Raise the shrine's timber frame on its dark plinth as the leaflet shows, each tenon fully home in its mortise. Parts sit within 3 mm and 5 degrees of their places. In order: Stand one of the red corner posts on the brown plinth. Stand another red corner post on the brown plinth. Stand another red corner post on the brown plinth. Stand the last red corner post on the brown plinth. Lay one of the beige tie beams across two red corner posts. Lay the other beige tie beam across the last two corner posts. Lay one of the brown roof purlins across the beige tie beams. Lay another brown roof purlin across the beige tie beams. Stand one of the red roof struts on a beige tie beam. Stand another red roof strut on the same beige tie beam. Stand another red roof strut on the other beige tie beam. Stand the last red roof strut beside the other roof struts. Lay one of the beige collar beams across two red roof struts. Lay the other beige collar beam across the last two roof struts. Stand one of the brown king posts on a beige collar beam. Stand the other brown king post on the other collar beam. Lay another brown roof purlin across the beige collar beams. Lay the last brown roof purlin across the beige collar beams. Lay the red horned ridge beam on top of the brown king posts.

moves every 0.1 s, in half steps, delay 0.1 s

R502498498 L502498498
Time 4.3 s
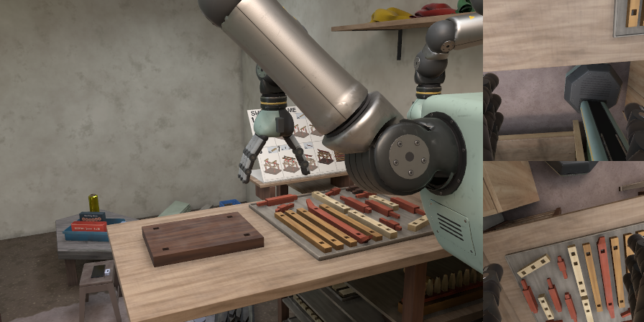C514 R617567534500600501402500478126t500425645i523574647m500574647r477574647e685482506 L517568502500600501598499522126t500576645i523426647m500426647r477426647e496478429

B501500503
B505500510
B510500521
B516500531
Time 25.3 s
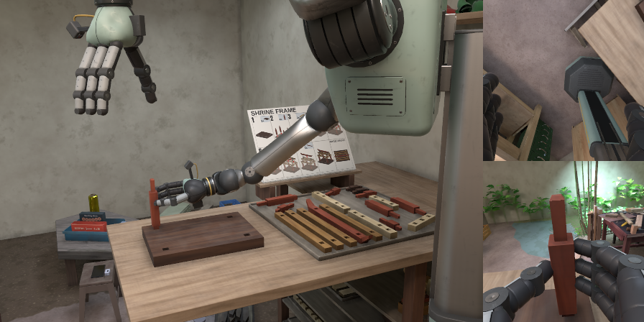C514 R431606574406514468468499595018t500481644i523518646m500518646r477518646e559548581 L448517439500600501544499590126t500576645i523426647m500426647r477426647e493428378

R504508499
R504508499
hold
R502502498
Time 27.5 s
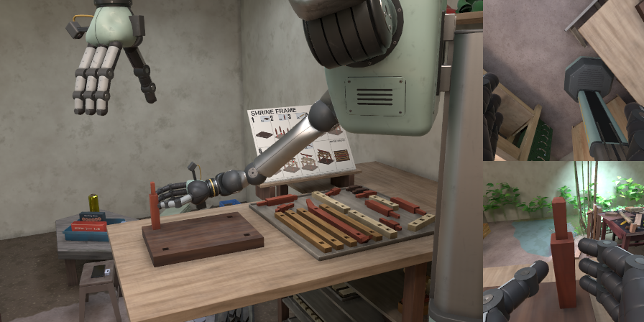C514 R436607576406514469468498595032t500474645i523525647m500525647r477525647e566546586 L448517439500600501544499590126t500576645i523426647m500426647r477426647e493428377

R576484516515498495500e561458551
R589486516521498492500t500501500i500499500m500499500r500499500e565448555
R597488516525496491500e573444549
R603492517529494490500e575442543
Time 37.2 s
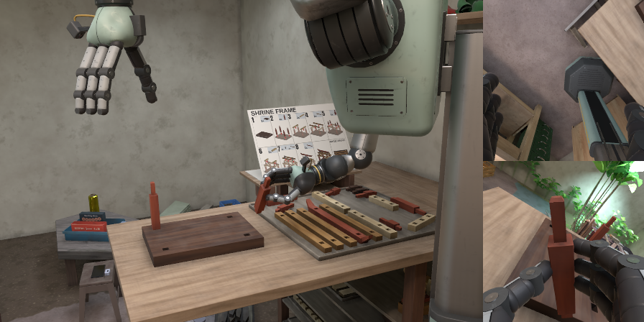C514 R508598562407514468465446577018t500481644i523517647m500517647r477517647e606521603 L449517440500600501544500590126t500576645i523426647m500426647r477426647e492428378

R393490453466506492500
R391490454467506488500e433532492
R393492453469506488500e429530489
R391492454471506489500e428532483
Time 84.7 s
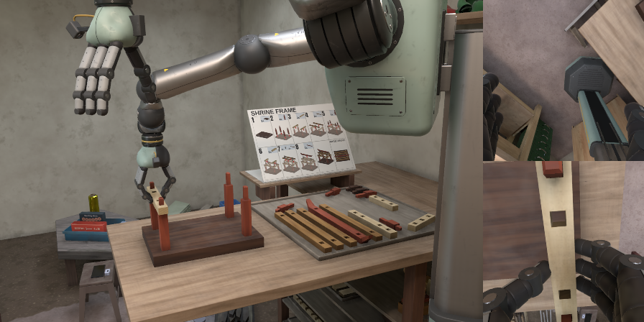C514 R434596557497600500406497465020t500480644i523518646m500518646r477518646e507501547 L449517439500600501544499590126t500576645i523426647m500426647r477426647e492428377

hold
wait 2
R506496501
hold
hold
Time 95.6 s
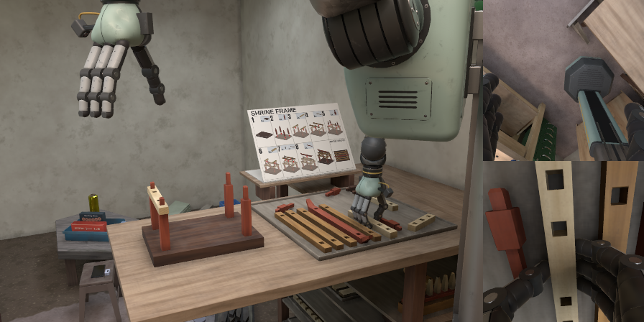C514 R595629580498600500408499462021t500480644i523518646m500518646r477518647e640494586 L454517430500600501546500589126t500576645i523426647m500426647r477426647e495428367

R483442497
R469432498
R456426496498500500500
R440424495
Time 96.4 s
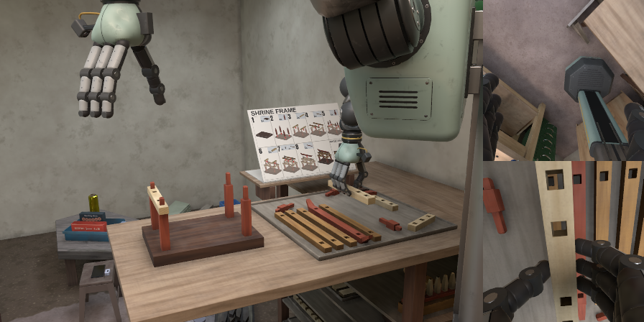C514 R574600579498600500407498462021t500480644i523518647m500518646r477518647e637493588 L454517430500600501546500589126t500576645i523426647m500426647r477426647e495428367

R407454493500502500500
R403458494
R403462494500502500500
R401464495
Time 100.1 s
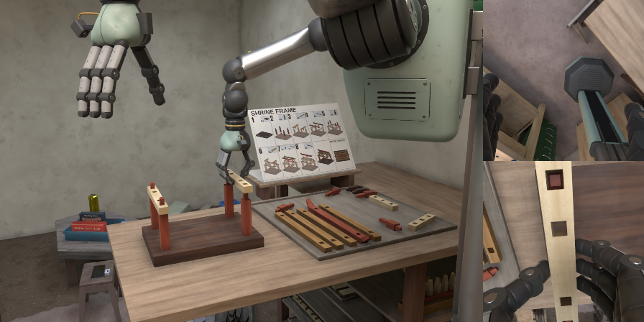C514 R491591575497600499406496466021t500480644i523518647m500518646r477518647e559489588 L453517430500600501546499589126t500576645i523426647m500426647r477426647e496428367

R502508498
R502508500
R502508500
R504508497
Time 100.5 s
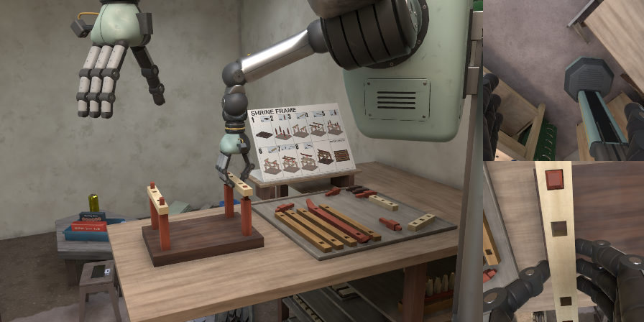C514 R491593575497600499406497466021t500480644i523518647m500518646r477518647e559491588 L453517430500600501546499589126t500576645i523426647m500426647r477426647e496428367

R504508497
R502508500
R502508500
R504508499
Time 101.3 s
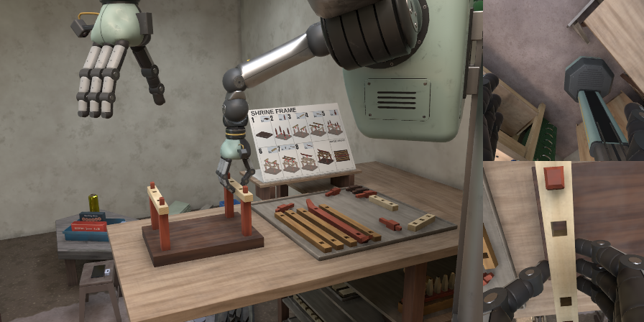C514 R491597575497600499406496465020t500480644i523518646m500518646r477518647e558493588 L454517430500600501546499589126t500576645i523426647m500426647r477426647e496428367

hold
Rt500512496i500492497m500493498r500492497
Rt500504499i500497499m500498499r500497499
Rt500499500i500501500m500501500r500501500
hold
Ri500501500m500501500r500501500
Rt500499500i500501500m500501500r500501500
Rt500498500i500503500m500503500r500503500
Rt500497500
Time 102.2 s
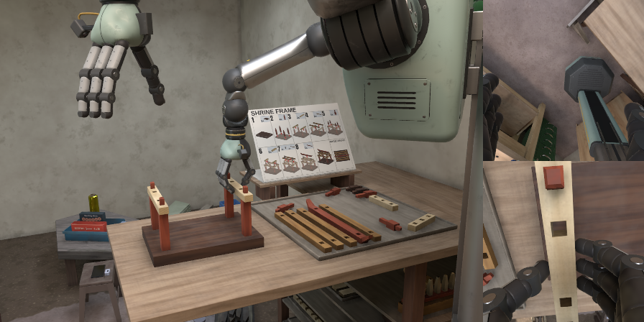C514 R491597575497600499406496465027t500477645i523521647m500521646r477521647e558493588 L453517430500600501546499589126t500576645i523426647m500426647r477426647e496428367

hold
Rt500499500i500502500r500502500
R502496500t500499500i500502500m500502500r500502500
R504486499t500498500i500503500m500503500r500503500e498488498
R508472498t500497500m500503500r500503500
R518462501t500498500i500502500
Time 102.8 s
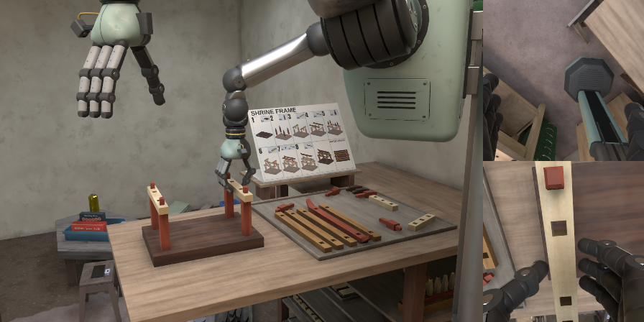C514 R492595575497600499406496466032t500474645i523525647m500524646r477525647e559490588 L453517430500600501546499589126t500576645i523426647m500426647r477426647e495428367

R533460502
R556470504
R578486503500498500500t500502500i500498500m500498500r500498500
R593500507t500503500m500499500
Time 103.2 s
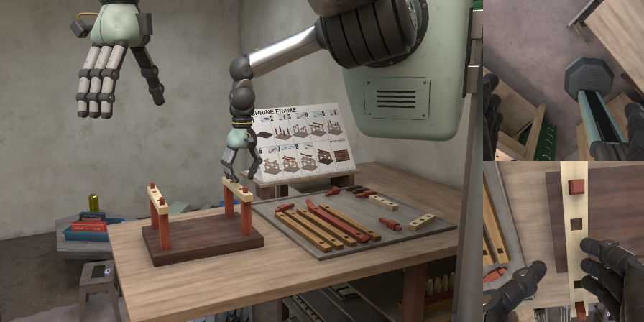C514 R501589576496600499406496465035t500473645i523526647m500526646r477526647e571488593 L453517430500600501546499589126t500576645i523426647m500426647r477426647e495428367

R601510507500498498500t500501500e579502519
R603516505m500499500e580504515
R601520505502498498500e582508513
R601524505
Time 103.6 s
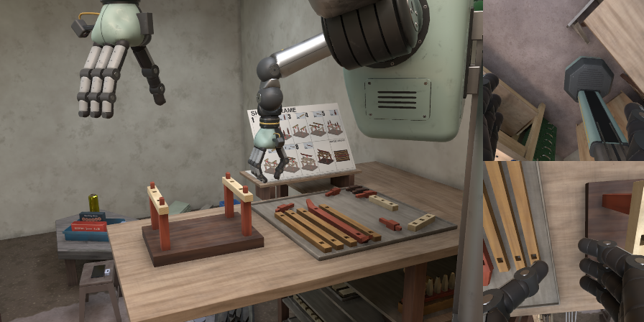C514 R519591577497600499407497464032t500474645i523524647m500525646r477524647e585488596 L454517430500600501546499589126t500576645i523426647m500426647r477426647e496428367

R600530503500498498500
R598538503500496498500
R593544505
R582550503
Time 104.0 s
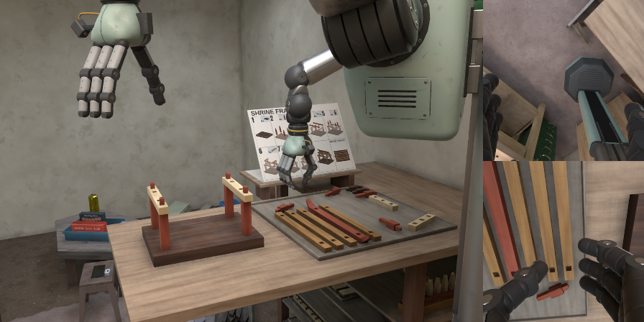C514 R544599578498600500408498462032t500474645i523524647m500524646r477524647e609493596 L454517430500600501546499589126t500576645i523426647m500426647r477426647e495428367

R565552502502498500500
R549554501
R533550500
R520540500
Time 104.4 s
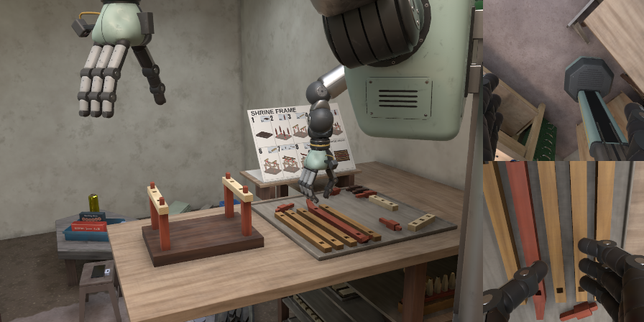C514 R556611579498600500408498461032t500474645i523524647m500524646r477524647e615496595 L454517430500600501546499589126t500576645i523426647m500426647r477426647e495428367

R510530498
R506516497
hold
hold
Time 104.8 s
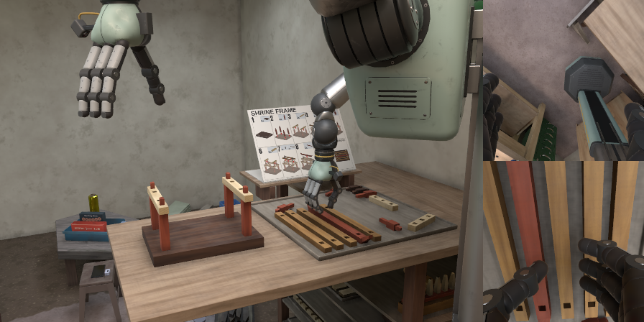C514 R558617579498600500408499461032t500474645i523524647m500524646r477524647e615498595 L453517430500600501546500589126t500576645i523426647m500426647r477426647e495428367

R500498498
R500500498
R502514498
R504530497
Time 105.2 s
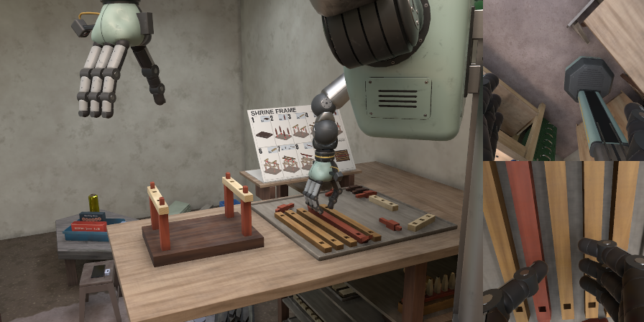C514 R558617579498600500408498461032t500474645i523524647m500524646r477524647e615498595 L454517430500600501546499589126t500576645i523426647m500426647r477426647e495428367

R504540497
R504540499
R502536498e488522500
R502530498e494522499
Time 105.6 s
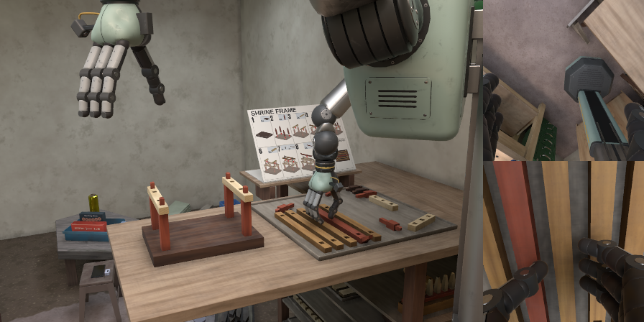C514 R558627579498600500408499461032t500474645i523524647m500524646r477524647e610502595 L453517430500600501546499589126t500576645i523426647m500426647r477426647e495428367

R504522497
R502514498
R502508500
R502502500
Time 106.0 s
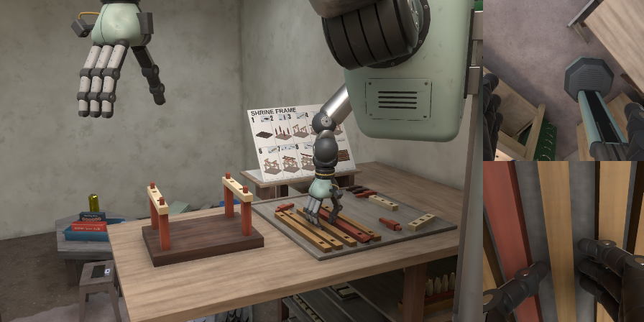C514 R559631579498600500408499461031t500475645i523523647m500524646r477524647e609504595 L454517430500600501546499589126t500576645i523426647m500426647r477426647e495428367

hold
Rt500501500i500498500m500499500r500498500
Rt500504500i500495500m500495500r500495500
Ri500495500r500495500
Rt500504500i500495500m500495500r500495500
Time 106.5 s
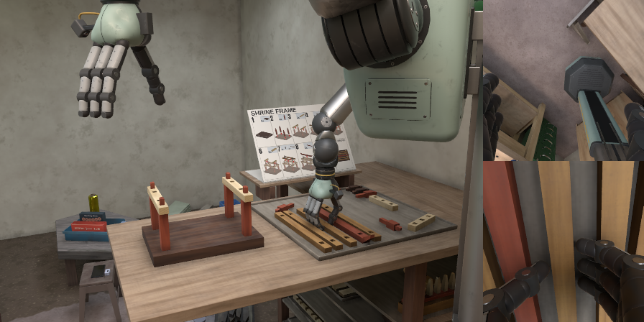C514 R559631579498600500408499461025t500477645i523520647m500520646r477520647e609504595 L454517430500600501546500589126t500576645i523426647m500426647r477426647e495428367

Rt500504500i500495500m500495500r500495500
Rt500501500m500495500r500495500
Rt500507498i500496499m500497499r500496499
Rt500516494i500493497m500494497r500493497
Rt500521491i500491496m500492496r500491496
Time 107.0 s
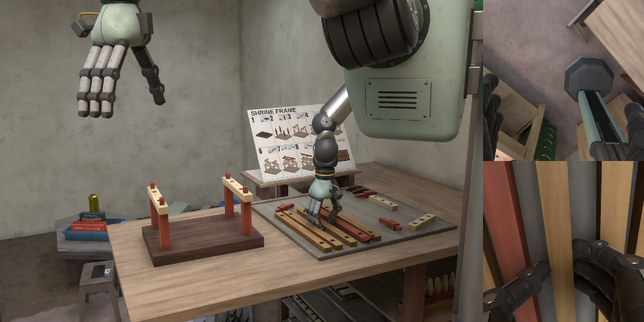C514 R559631579498600500408499461020t500479645i523517647m500517646r477517647e609504595 L454517430500600501546500589126t500576645i523426647m500426647r477426647e495428367

Rt500518492m500492497
Rt500518492i500489496m500491497r500490496
Rt500518493
Rm500490497r500489496
R502496498t500519492
R500482498
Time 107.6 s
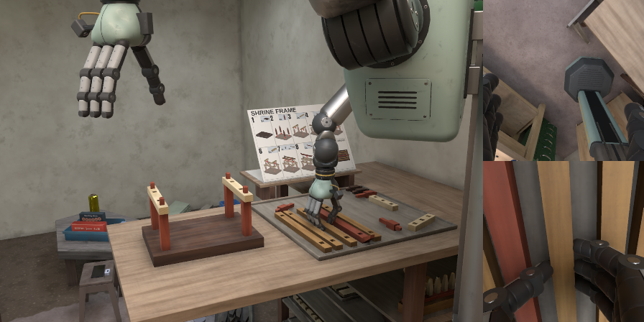C514 R559631579498600500408499461018t500481644i523517646m500517646r477517646e609504595 L454517430500600501546500589126t500576645i523426647m500426647r477426647e495428367

R498464498
R496448499500496500500
R492436500500492500500
R485422499500486500500
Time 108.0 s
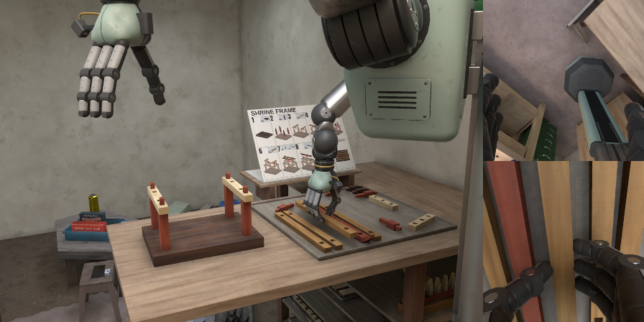C514 R557620579498600500409498458018t500481644i523517646m500517646r477517646e614500595 L454517430500600501546500589126t500576645i523426647m500426647r477426647e495428367

R482410499500480500500
R473402499500476498500
R465398501500472498500
R459398500500468498500
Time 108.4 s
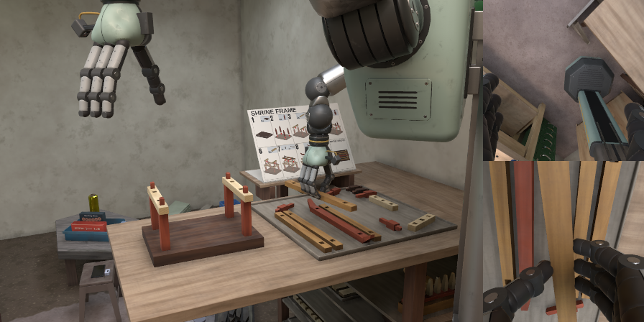C514 R552600579498600500418498443018t500481644i523517646m500517646r477517646e617495595 L454517430500600501546500589126t500576645i523426647m500426647r477426647e495428367

R455402498500466498500e471472508
R447406500500464500500e459470510
R441412499500464500500e447468508 Le496500503
R435422500500464498500e432460507
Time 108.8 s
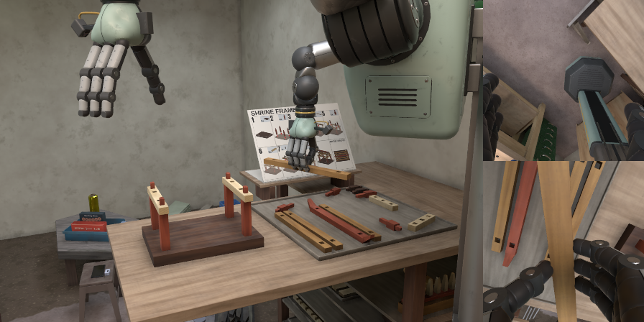C514 R541579580498600500436498423018t500481644i523517646m500517646r477517646e610489596 L454517430500600501546500589126t500576645i523426647m500426647r477426647e495427367

R427430502500462498500e423444505
R423442501500464500500e416434496
R419452501500464500500e415432490
R413460502500464500500e410444485
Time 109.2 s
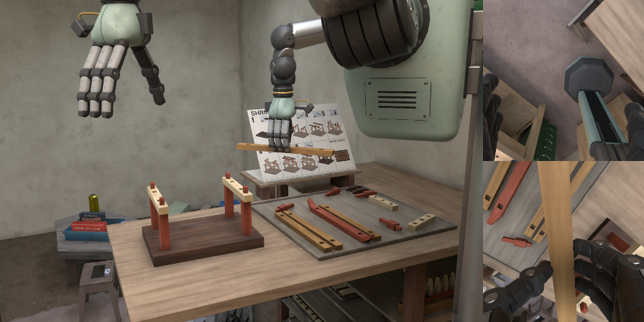C514 R523566580499600499461499408018t500481644i523517646m500517646r477517646e592475596 L453517430500600501546500589126t500576645i523426647m500426647r477426647e495428367

R409468503500464500500e407464481
R407478502500462502500e406476477
R402486500500462502500e401482470
R398494501500464502500e399488464
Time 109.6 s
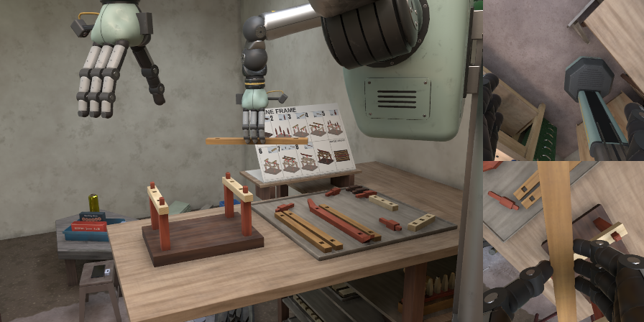C514 R502561581499600499488499401018t500481644i523517646m500517646r477517646e572469591 L453517430500600501546500589126t500576645i523426647m500426647r477426647e495428367

R396502502500464502500
R398510501500466502500
R398518501500468500500
R402528500500470502500
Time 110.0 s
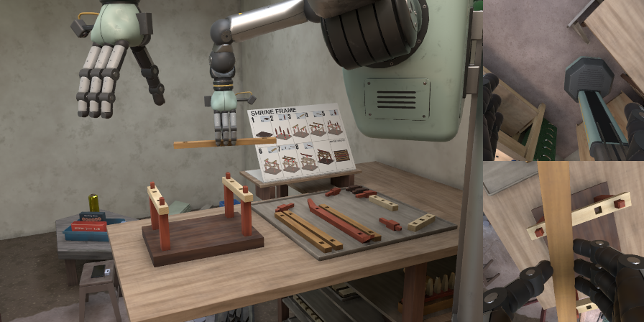C514 R479563582500600498515498401018t500481644i523517646m500517646r477517646e550470580 L453517430500600501546500589126t500576645i523426647m500426647r477426647e496428367

R406538500500472502500
R425548500500478502500
R439552501500482502500t500518493
R462550503502488502500
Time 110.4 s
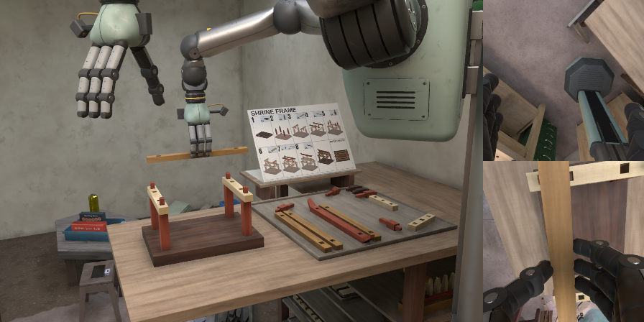C514 R461574582501600497532497405018t500481644i523517646m500517646r477517646e531480565 L453517430500600501546499589126t500576645i523426647m500426647r477426647e496428367

R476544501503494504500
R490536500
R500526500500500502500
R504512501
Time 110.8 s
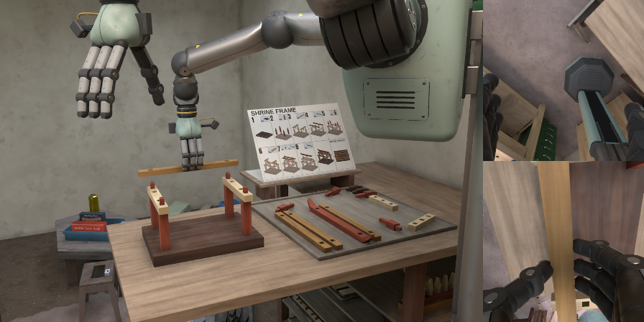C514 R457582582500600498535498406018t500481644i523517646m500517646r477517646e526486560 L453517430500600501546499589126t500576645i523426647m500426647r477426647e496428367

hold
hold
hold
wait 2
R510498500
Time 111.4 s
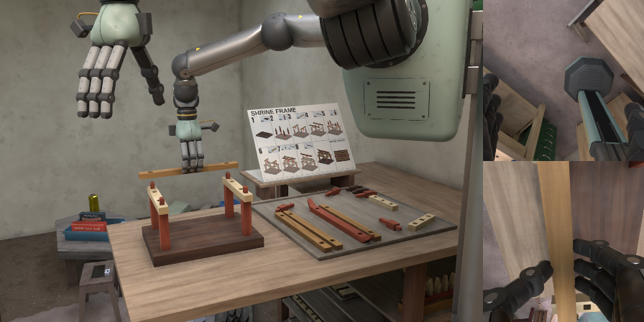C514 R457583582499600498535499406018t500481644i523517646m500517646r477517646e526487560 L453517430500600501546499589126t500576645i523426647m500426647r477426647e496428367

hold
R508498500
hold
hold
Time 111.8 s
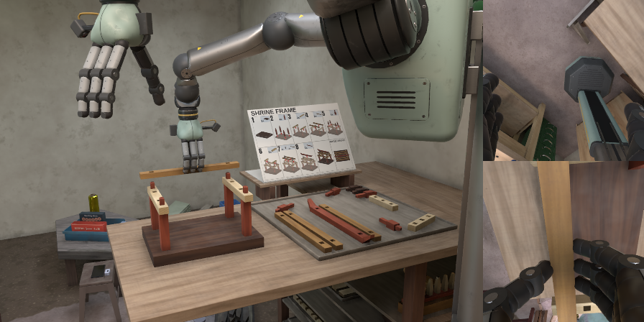C514 R457583583499600498535499406018t500481644i523517646m500517646r477517646e527487561 L453517430500600501546499589126t500576645i523426647m500426647r477426647e496428367

hold
R504500499
R504504501
R504506501498500498500
R504506501
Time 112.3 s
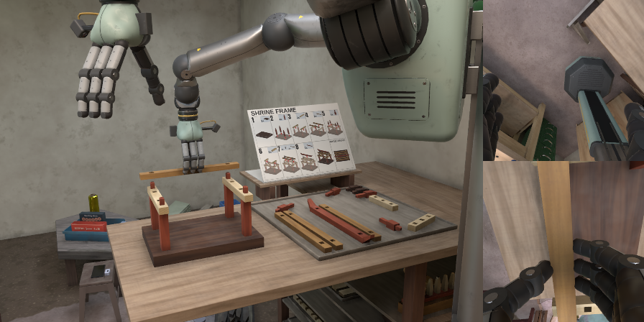C514 R457584583500600498535498406018t500481644i523517646m500517646r477517646e526488560 L453517430500600501546499589126t500576645i523426647m500426647r477426647e496428367

R502506500
R504506499
R506506499
R506508501
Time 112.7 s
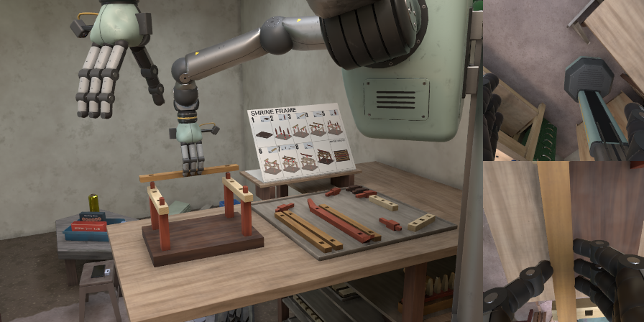C514 R457586583500600497535497406018t500481644i523517646m500517646r477517646e525490559 L453517430500600501546499589126t500576645i523426647m500426647r477426647e496428367

R506508501
R506506499
R504506499
R504508499
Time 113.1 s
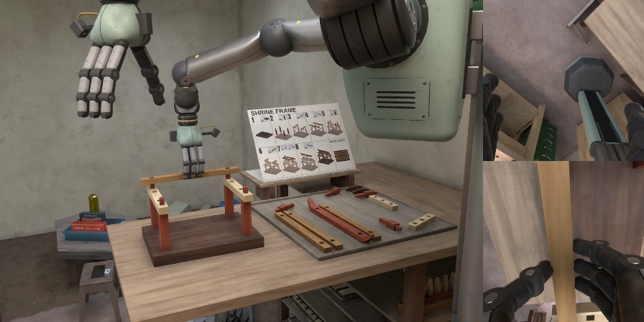C514 R457588583500600497535497406018t500481644i523517646m500517646r477517646e525492558 L453517430500600501546499589126t500576645i523426647m500426647r477426647e496428367

R506508499
R506508499
R506508499
R506506499
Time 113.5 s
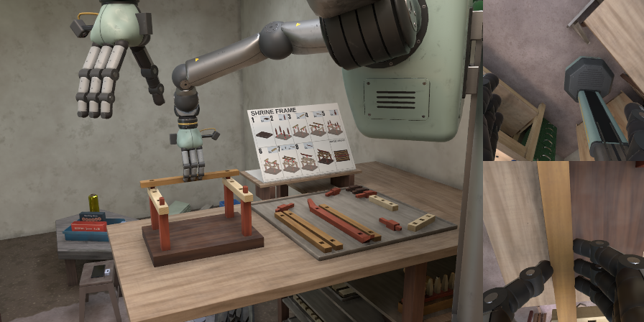C514 R457590583500600497535497406018t500481644i523517646m500517646r477517646e524493557 L453517430500600501546499589126t500576645i523426647m500426647r477426647e496428367

R506506499
R506506499
R506504497
hold
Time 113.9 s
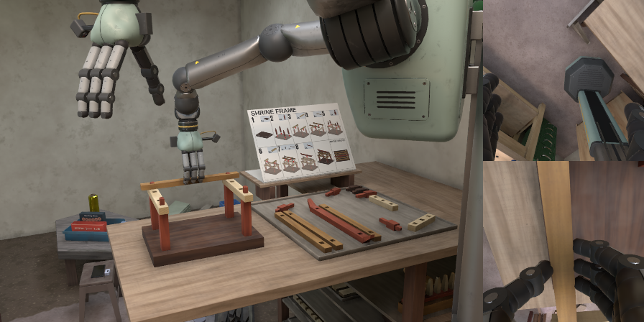C514 R457592583500600497535498406018t500481644i523517646m500517646r477517646e524495557 L453517430500600501546499589126t500576645i523426647m500426647r477426647e496428367

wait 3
R506500499t500516494i500490497m500491497r500491497
Rt500507498i500495499m500496499r500496499
Rt500499500i500501500m500501500r500501500
hold
Ri500501500m500501500r500501500
Rt500499500i500501500m500501500r500501500
Rt500499500i500502500m500502500r500502500
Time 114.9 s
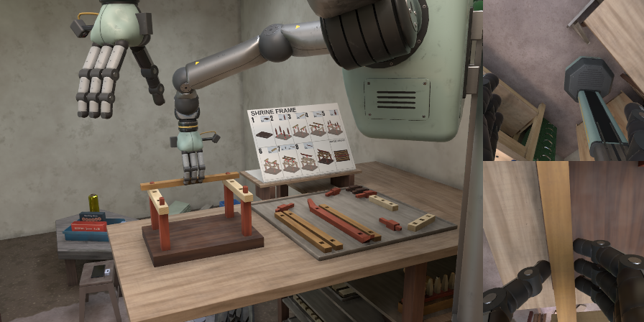C514 R457592583500600497535497406022t500478645i523519647m500519646r477519647e524495557 L453517430500600501546499589126t500576645i523426647m500426647r477426647e496428367

Rt500498500i500502500m500502500r500502500
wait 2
Ri500501500m500501500r500501500
R506488499t500497500i500504500m500504500r500504500
R508474500i500504500m500504500r500504500
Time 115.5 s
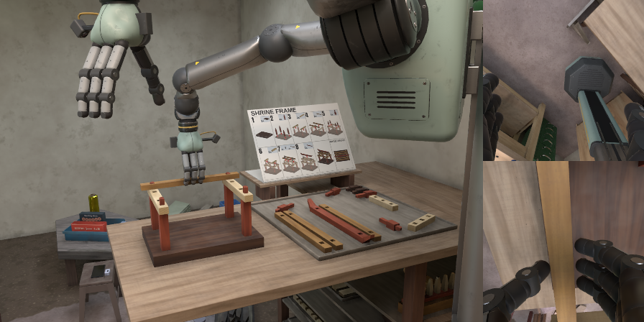C514 R457591583500600497535497406028t500476645i523522647m500522646r477522647e524494557 L453517430500600501546499589126t500576645i523426647m500426647r477426647e496428367

R520464500500498500500
R536458497500492500500r500502500e533468543
R556462493500482500500m500501500
R576474492500474500500m500499500r500499500
